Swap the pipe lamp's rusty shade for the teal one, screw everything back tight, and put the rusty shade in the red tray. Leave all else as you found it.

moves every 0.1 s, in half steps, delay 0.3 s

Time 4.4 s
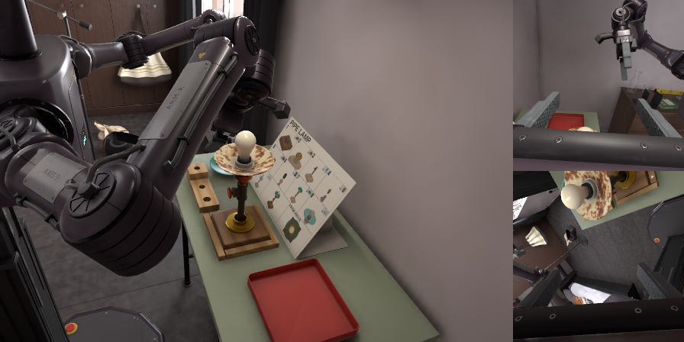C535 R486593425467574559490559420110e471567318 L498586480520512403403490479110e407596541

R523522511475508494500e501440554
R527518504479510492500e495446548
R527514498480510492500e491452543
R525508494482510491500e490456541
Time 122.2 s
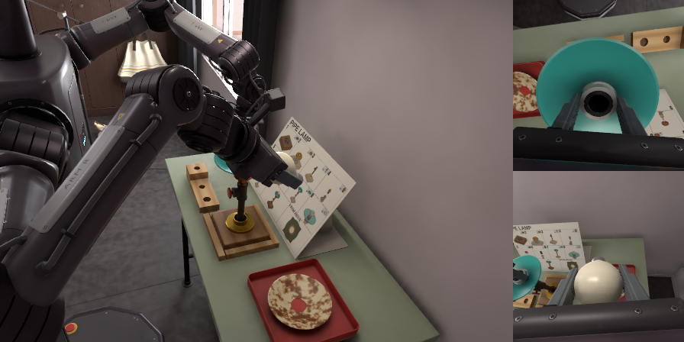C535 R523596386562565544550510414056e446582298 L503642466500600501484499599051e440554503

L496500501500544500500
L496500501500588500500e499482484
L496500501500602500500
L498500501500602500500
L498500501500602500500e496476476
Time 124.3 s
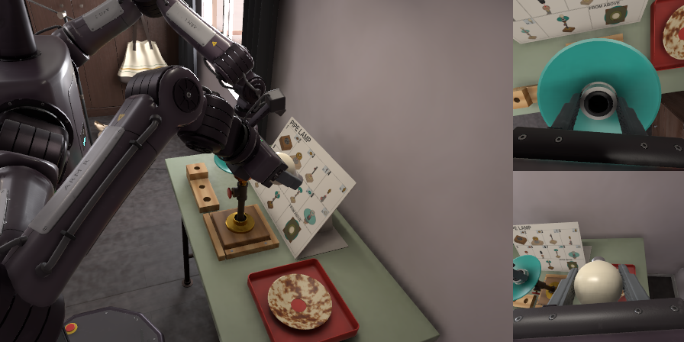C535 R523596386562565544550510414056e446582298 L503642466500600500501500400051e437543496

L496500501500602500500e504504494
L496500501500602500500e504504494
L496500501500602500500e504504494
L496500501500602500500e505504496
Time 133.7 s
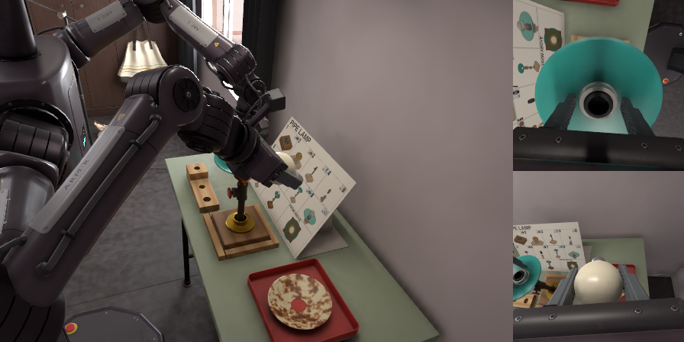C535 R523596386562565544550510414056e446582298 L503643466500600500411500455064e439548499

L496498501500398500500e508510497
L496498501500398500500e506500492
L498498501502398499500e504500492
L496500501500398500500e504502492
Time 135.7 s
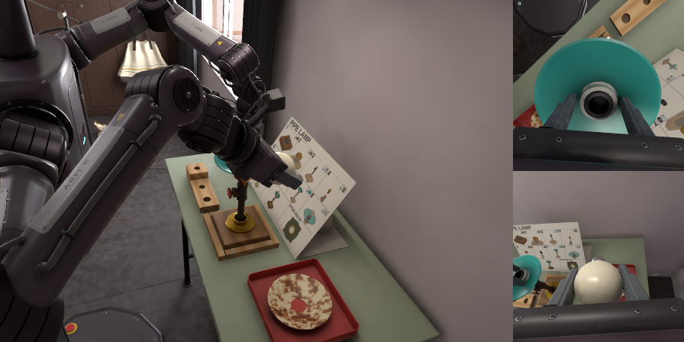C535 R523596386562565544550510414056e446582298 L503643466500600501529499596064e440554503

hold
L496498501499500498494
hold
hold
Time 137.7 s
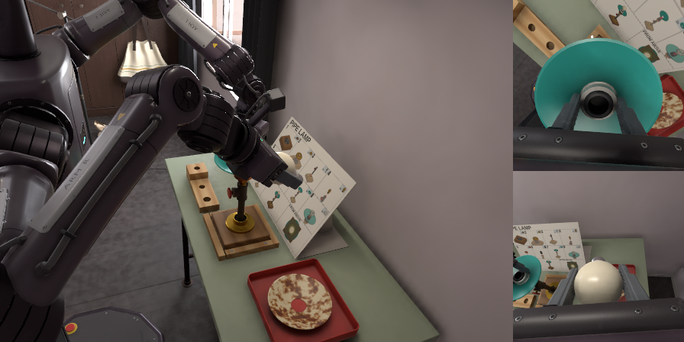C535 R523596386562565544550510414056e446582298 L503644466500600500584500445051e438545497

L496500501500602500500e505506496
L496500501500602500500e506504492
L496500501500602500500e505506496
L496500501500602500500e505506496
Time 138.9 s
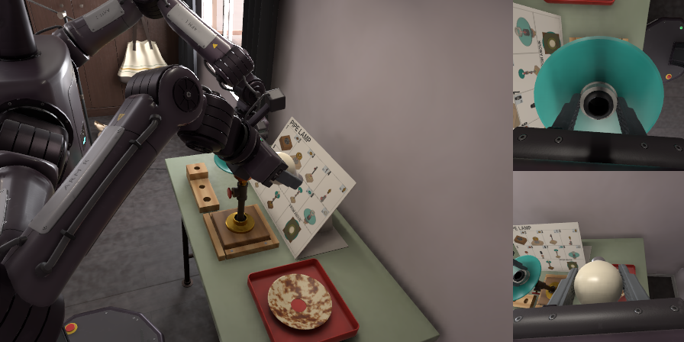C535 R523596386562565544550510414056e446582298 L503644466500600500402500480051e438544496

L496500501500560500500
hold
hold
hold
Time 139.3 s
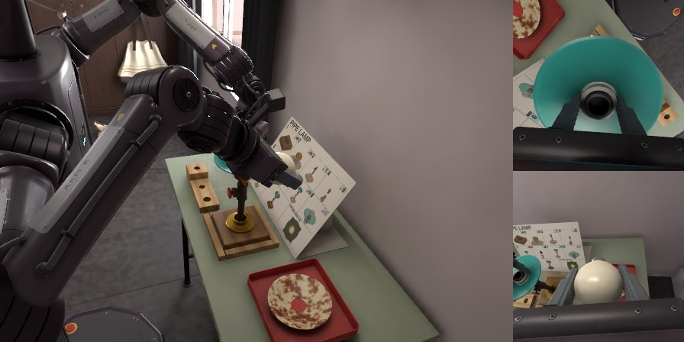C535 R523596386562565544550510414056e446582298 L503644466500600500416500554051e437542494

hold
hold
hold
L498498501500456500500
L498498501500412500500
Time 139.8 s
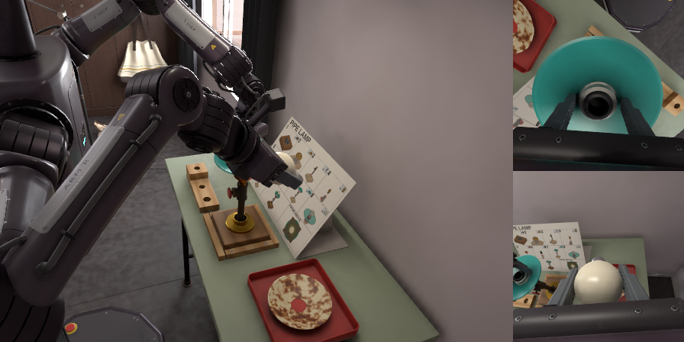C535 R523596386562565544550510414056e446582298 L503644466500600500421500561065e437542494

L496498501500400500500
L496498501502400499500
L497498503501398497500
L496500501499398498500
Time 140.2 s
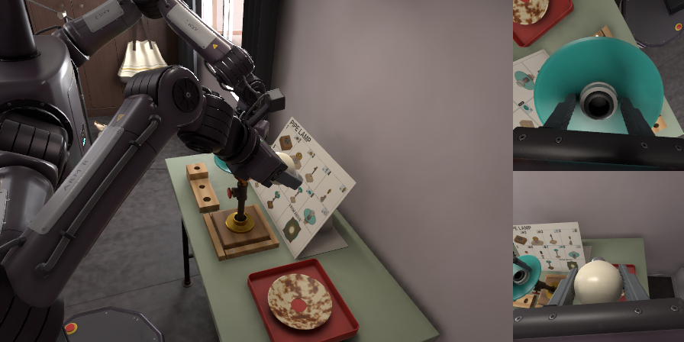C535 R523596386562565544550511414056e446582298 L503644466500600500402500522065e438544496

L496500501500398500500
L498500501500398500500
L497498499500398500500
L496498501500398500500e504510501
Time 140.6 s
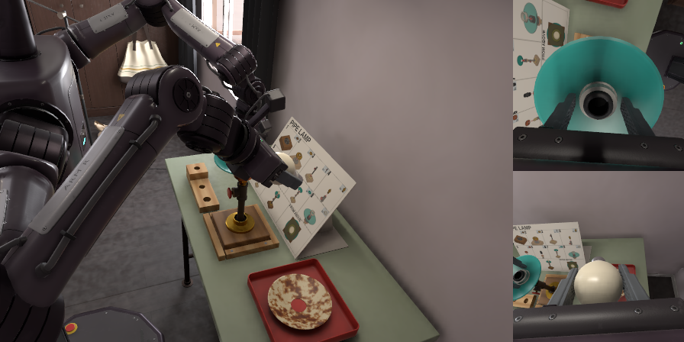C535 R523596386562565544550510414056e446582298 L503644466500600500416500446065e439550501

L496498501500398500500e503502497
L496498501500400500500e503502495
L496500501502400499500e503502495
L496498501502398499500e501502497
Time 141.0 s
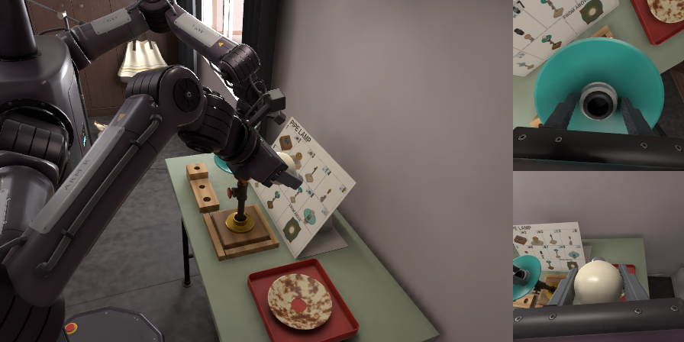C535 R523596386562565544550510414056e446582298 L503644466500600500479500402065e440554503

L496498501499398498500e503500495
L498500501499398498500e503502495
L496498501500398500500e504502494
L496498501500398500500e504500492
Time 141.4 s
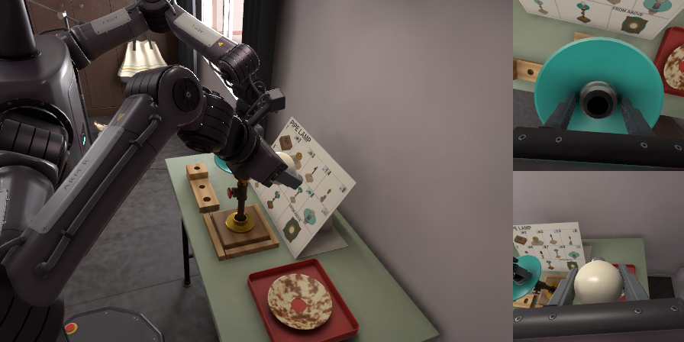C535 R523596386562565544550510414056e446582298 L503644466500600500554500416065e441554503

L496500501500398500500e504502494
L496500501500398500500e503500495
L497498503500398500500
L496498501500398500500e503504497
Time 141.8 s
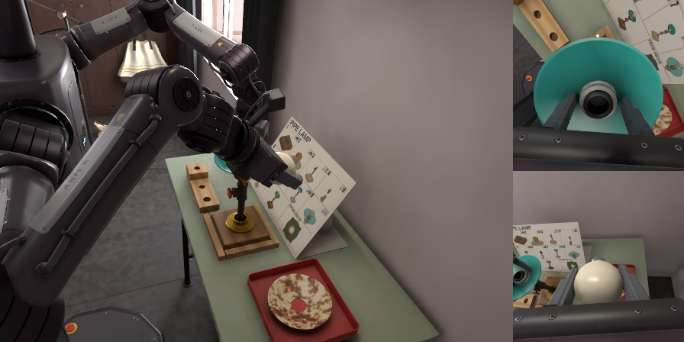C535 R523596386562565544550510414056e446582298 L503644465500600500598500479065e440554503

L496500501500398500500e503500495
L496498501500400500500e502498493
L498498501500398500500e501500496
L498498501499398498481e503504497
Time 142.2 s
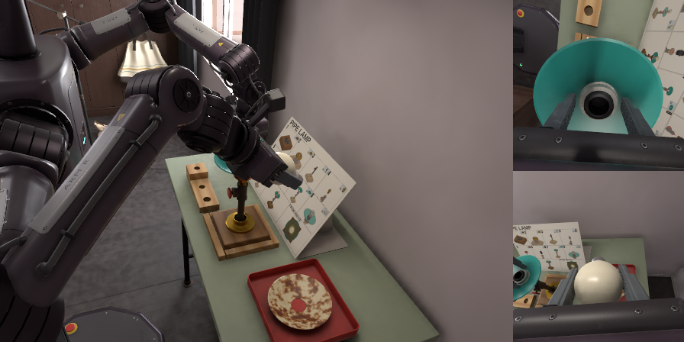C535 R523596386562565544550510414056e446582298 L503644466500600500583500555065e440554503

L496500501500398500500e503502495
L496500501500406500500
L496498501500442500500
L496498501500480500500
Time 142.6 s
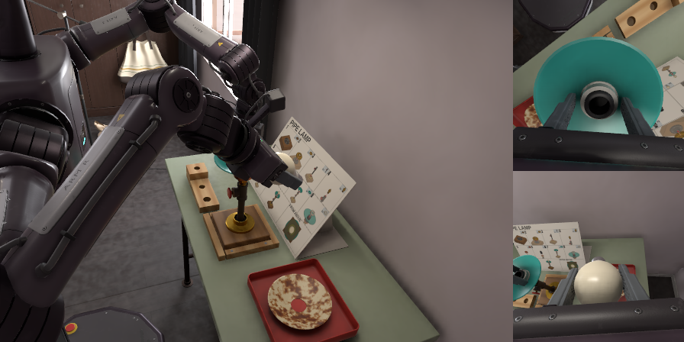C535 R523596386562565544550511414056e446582298 L503644466500600500520500598065e440554503

hold
hold
hold
hold
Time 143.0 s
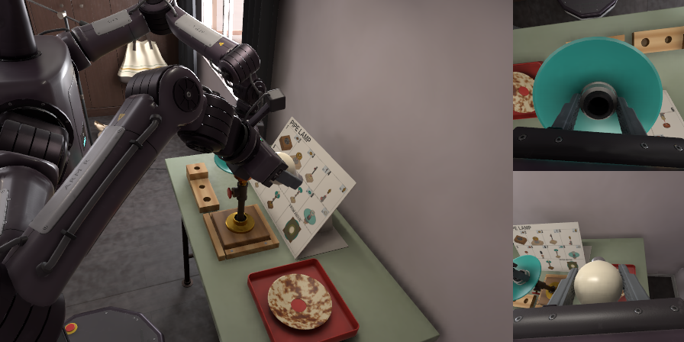C535 R523596386562565544550510414056e446582298 L503644466500600500484500599051e441556503

L496498501500546500500e500484487
L496498501500592500500
L496498501500606500500
L496498501500604500500e495476478
L496500501500606500500
L496500499500606500500
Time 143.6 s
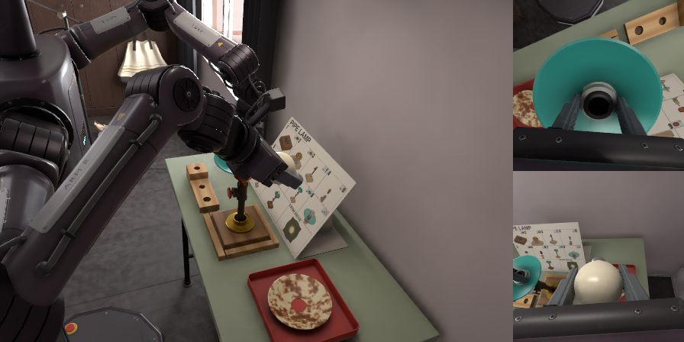C535 R523596386562565544550510414056e446582298 L503644466500600500519500598051e440553502

L496500499500606500500e496476476
L496498501500606500500e498484482
L496498501500606500500e502498493
L496498501500606500500e504502494
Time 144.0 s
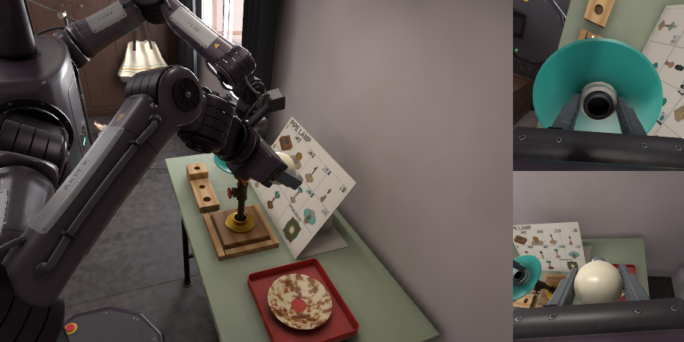C535 R523596386562565544550510414056e446582298 L503644466500600500585500553051e439547498

L496498501500606500500e504502494
L496498499500606500500e505506496
L496498501500604500500e505506496
L496500501500604500500e504502494
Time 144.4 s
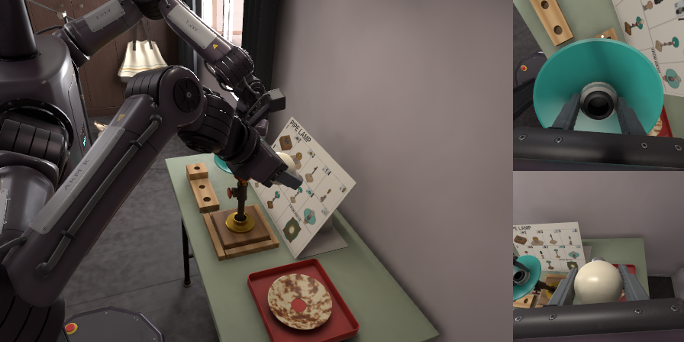C535 R523596386562565544550510414056e446582298 L503644466500600500594500465051e438544496

L496500501500606500500e504502492
L496500501501606502500e504506494
L496498501501606502500e507506496
L496500501500606500500e504502494
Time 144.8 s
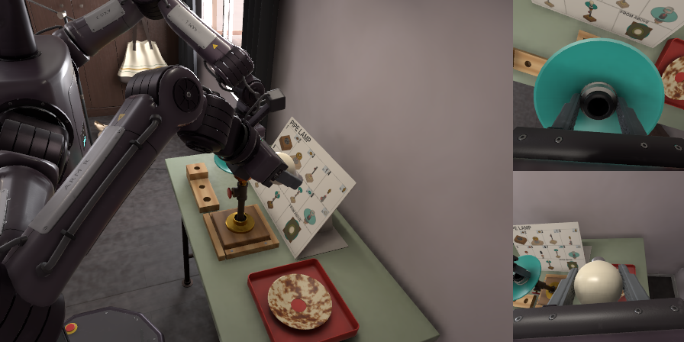C535 R523596386562565544550510414056e446582298 L503644466500600500548500412051e438545497

L496500501500606500500e504502492
L496500499500606500500e505506496
L496500501500606500500e505506496
L496498501500604500500e504502494
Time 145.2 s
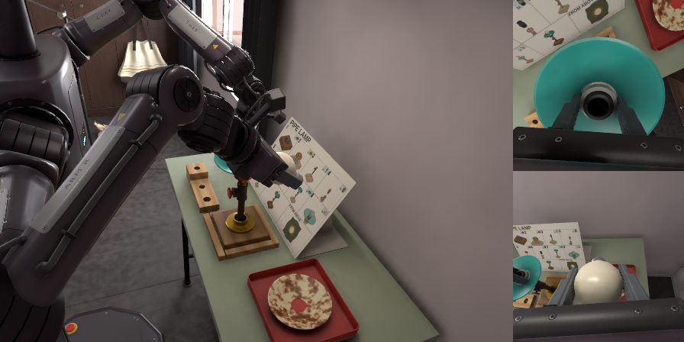C535 R523596386562565544550510414056e446582298 L503644466500600500468500405051e438545496

L496498501500590500500e505504496
L496498501500574500500
L496498501500568500500e505506496
L496498501500568500500
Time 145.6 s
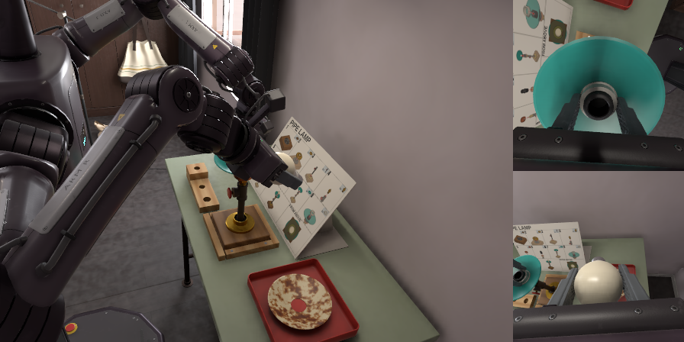C535 R523596386562565544550510414056e446582298 L503644466500600500409500458051e438545496

L496498499500570500500
L496498501500570500500
L498500501500570500500
L496500501500568500500
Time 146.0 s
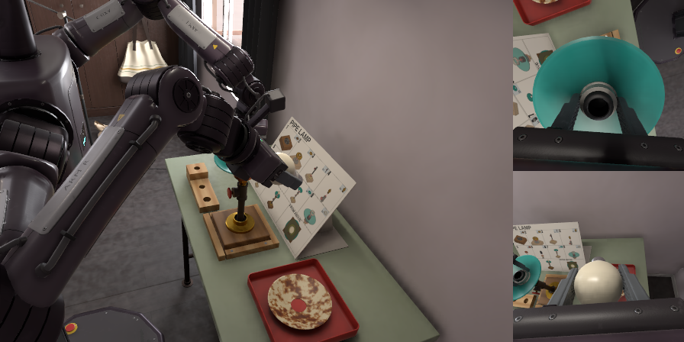C535 R523596386562565544550510414056e446582298 L503644466500600500401500511052e438544496

L496498501500570500500
L499498503500564500500
L499498503500540500500
L496498501
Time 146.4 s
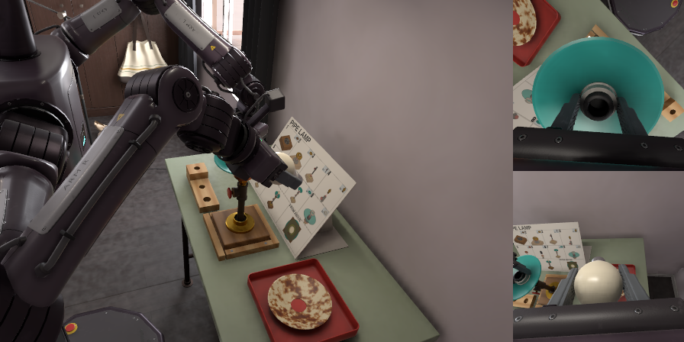C535 R523596386562565544550510414056e446582298 L503645465500600500419500559052e437541493

L496498501500504500500
hold
L496498501500502500513
hold
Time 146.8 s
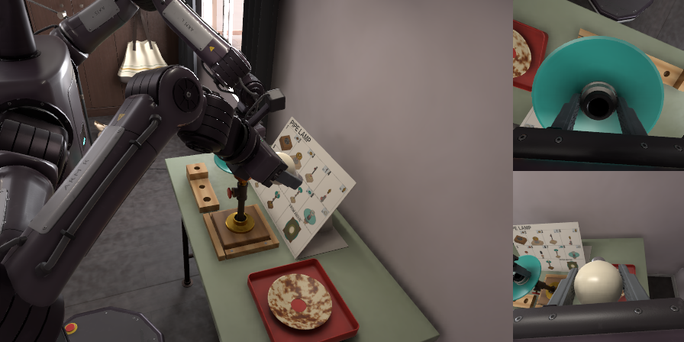C535 R523596386562565544550510414056e446582298 L503644466500600500441500580051e436539491

hold
hold
hold
hold
R495498504 L498496501
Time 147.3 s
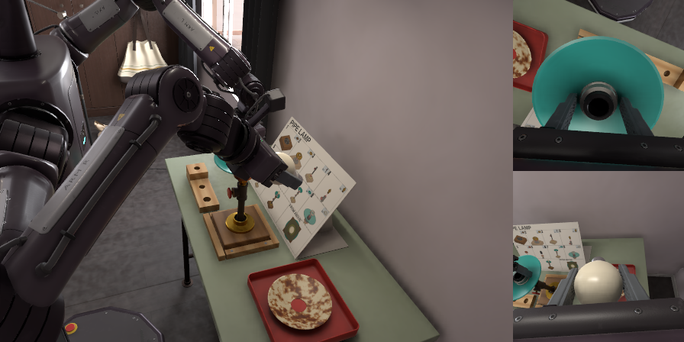C535 R523596386562565544550510414056e446582298 L503644466500600500441500581064e436539491

R492504520492494501500 L498474501
R489508537484488501500 L496448501
R485512556478484503500 L494432506499496498500
R481516565474482504500 L489430516501492496500
R481516570472480505500 L482448535501484489500
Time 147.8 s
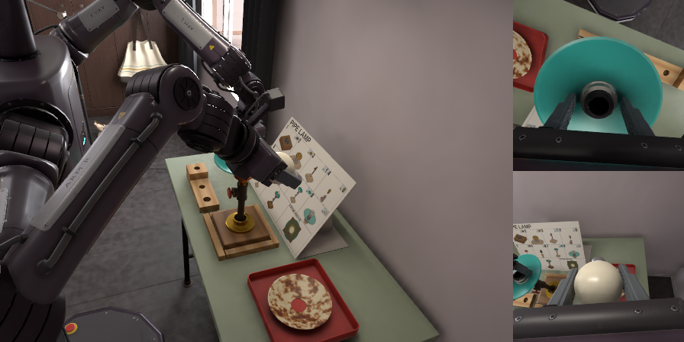C535 R522597387561566544552509415056e447580298 L503642465500600500442500581064e435538490

R481516570472478505500 L475472552499474484500
R481516570473476507500 L472486562498470480500
R480516568475476506500 L472490562499470477500
R480516566477476506500 L473490557497470478500e450504567
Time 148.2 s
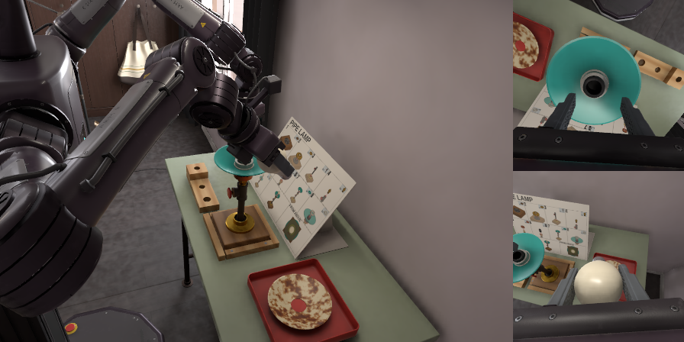C535 R519600400553576538563494423056e457562307 L501629469505600501436502577064e427531493

R480516566477474508500 L472490556496470480500e452522579
R480516566476474510500 L471492558495470478500e450536586
R480516568478474509500 L472492562493470479500e446546585
R481516570480474509500 L472490562491470480500e443556582
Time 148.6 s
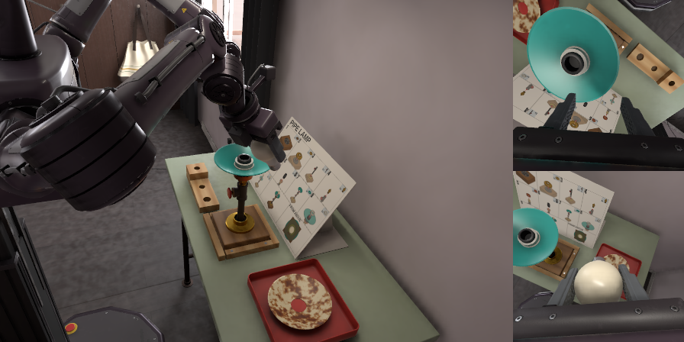C535 R516605416543585530577483438056e466547323 L496626483521598502422516560064e415529509

R482516567480474509500 L471490560491470480500e438562575
R481516565480472511500 L471490558491472478500e433562564
R481516563481472513500 L473490557489474478500e430566555
R481514563483472512500 L473490557489472478500e427570547
